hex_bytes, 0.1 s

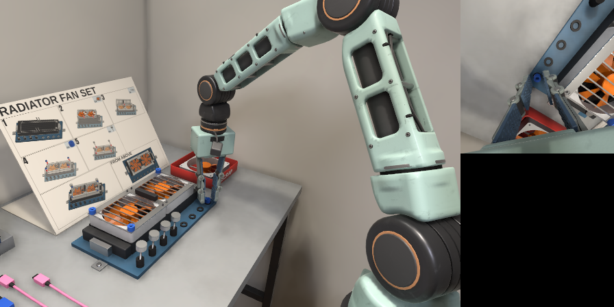R -16 466 750, 0 100 0, -92 0 -40, 25. Base. Camera 505, 4 42 91, 100 -9 0

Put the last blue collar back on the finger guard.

800800800800800800D20800800800
